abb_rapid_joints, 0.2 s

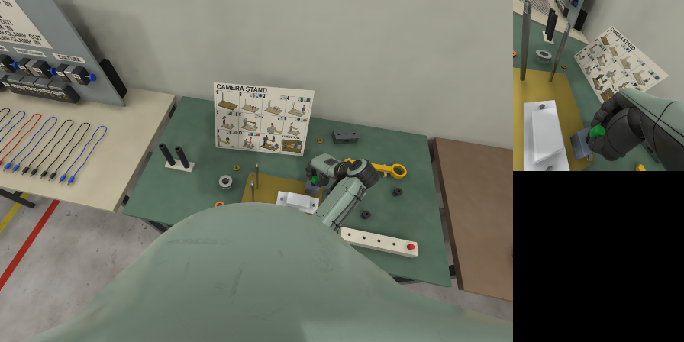R joints 46 12 91 35 -89 -66, 504 -264 115, 0 0 -100, 91 41 0, 16, tips 20 38 148, 30 73 150, 8 74 149, -13 51 68. Torso joints 840. Base. Camera 95 -5 942, 49 -3 -87, -6 -100 0
MoveAbsJ [46.1,11.8,91.3,34.6,-89.0,-66.3], vmax, fine, tool0;
g_MoveTo 16.4;
Set_thumb [19.7,38.0,148.3];
Set_index [30.4,73.2,149.9];
Set_middle [7.9,73.8,149.5];
Set_ring [-13.4,51.3,67.8];
Set_torso [839.7];
Set_base [0.0,0.0,0.0];

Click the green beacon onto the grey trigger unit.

MoveAbsJ [46.2,11.9,91.1,34.1,-89.1,-66.5], vmax, fine, tool0;
g_MoveTo 1.4;
Set_thumb [21.0,58.2,142.1];
Set_index [28.8,62.5,146.7];
Set_middle [7.2,63.3,144.8];
Set_ring [-13.3,50.5,68.3];
Set_base [0.1,0.0,0.0];
